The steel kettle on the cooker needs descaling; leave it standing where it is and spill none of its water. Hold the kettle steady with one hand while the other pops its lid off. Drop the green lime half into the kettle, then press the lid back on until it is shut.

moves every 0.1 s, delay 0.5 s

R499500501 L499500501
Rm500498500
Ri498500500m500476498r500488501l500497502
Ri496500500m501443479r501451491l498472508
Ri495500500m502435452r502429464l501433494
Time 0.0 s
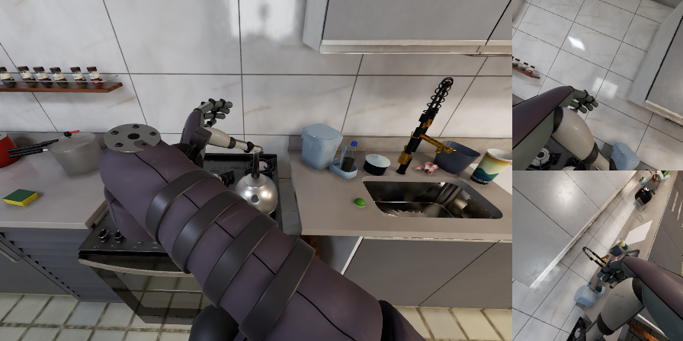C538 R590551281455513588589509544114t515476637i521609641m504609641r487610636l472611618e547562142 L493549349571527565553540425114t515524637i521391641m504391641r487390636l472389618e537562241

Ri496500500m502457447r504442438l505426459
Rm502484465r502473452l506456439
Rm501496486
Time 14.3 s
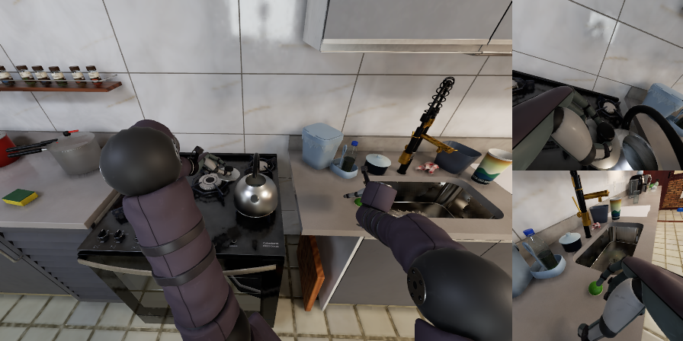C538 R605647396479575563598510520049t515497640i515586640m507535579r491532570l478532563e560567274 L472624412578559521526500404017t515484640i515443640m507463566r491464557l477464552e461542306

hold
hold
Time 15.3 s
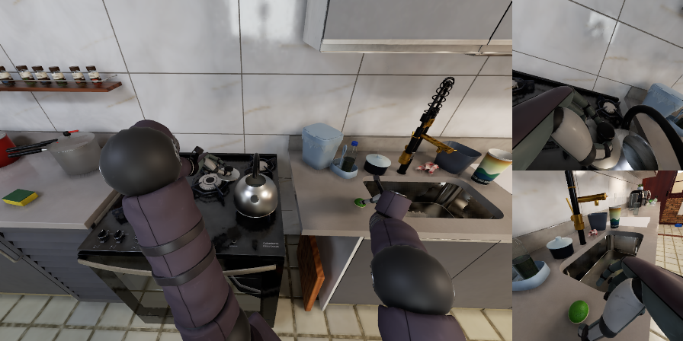C538 R622655397486577563598500521049t515497640i515586640m507535579r491532570l478532563e557579282 L472624412578559521526500404017t516484639i515443640m507463566r491464557l477464552e461542306

R496523518e513527510
R497518513e510521507
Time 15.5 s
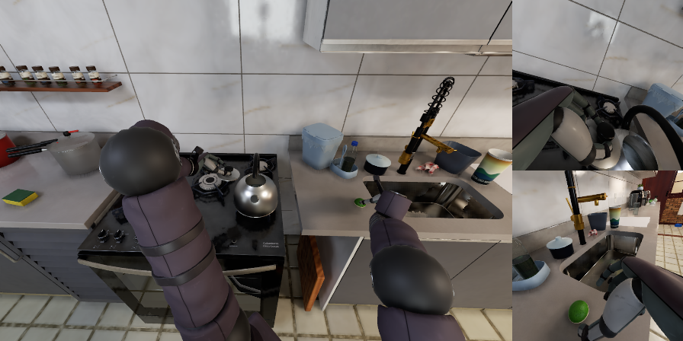C538 R622655397486577563598500521049t515497640i515586640m507535579r491532570l478532563e557580282 L472624412578559521526500404017t516484639i515443640m507463566r491464557l477464552e461542306

R498512509e507516505
R498506505e504510503
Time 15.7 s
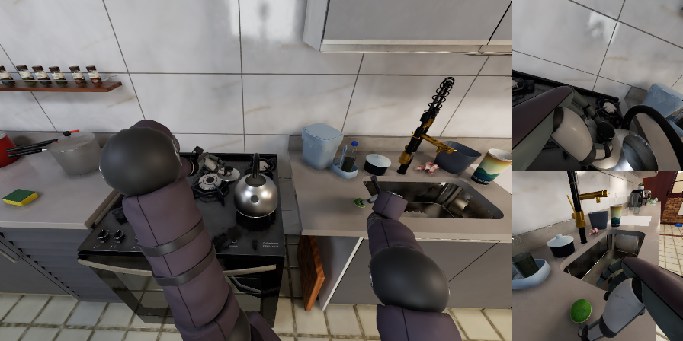C538 R622659400486577562598500521049t515497640i515586640m507535579r491532570l478532563e558583284 L472624412578559521526500404017t516484639i515443640m507463566r491464557l477464552e461542306

R499502502e503506502
Re502503501
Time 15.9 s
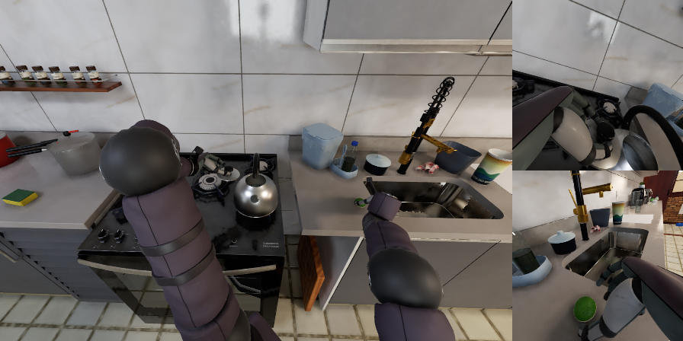C538 R621663403486577562598500521049t515497640i515586640m507535579r491532570l478532563e560588286 L472624412578559521526500404017t516484639i515443640m507463566r491464557l477464552e461542306

hold
Lt500491499
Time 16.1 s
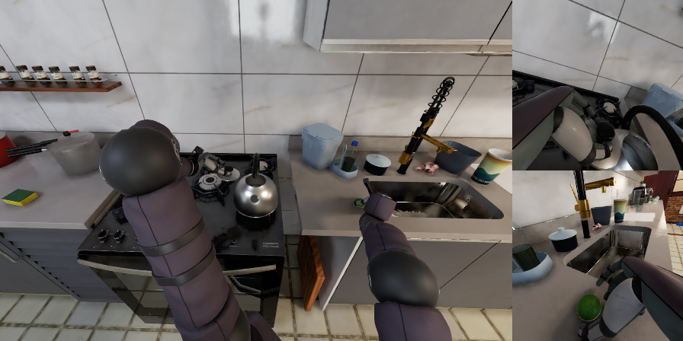C538 R621666406486577562598500521049t515497640i515586640m507535579r491532570l478532563e562591287 L472624412578559521526500404017t516484639i515443640m507463566r491464557l477464552e461542306

Rt499501500
Rt500506500i500494500
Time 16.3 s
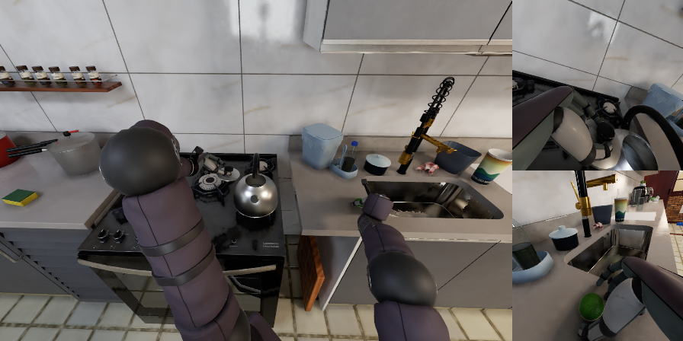C538 R620668407486577563598500521049t515497640i515586640m507535579r491532570l478532563e562593288 L472625412578559521526500404017t516484639i515443640m507463566r491464557l477464552e461542306

Rt500512500i500488500
hold
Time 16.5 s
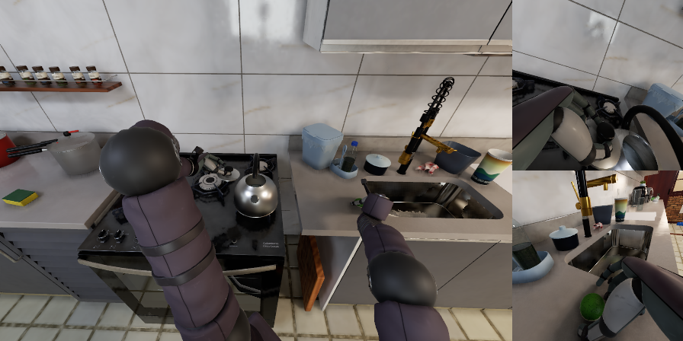C538 R620668408486577563598500521049t515497640i515586640m507535579r491532570l478532563e563593288 L472625412578559521526500404017t516484639i515443640m507463566r491464557l477464552e461542306

Rt499509500i499488500
Rt499506500i499488500
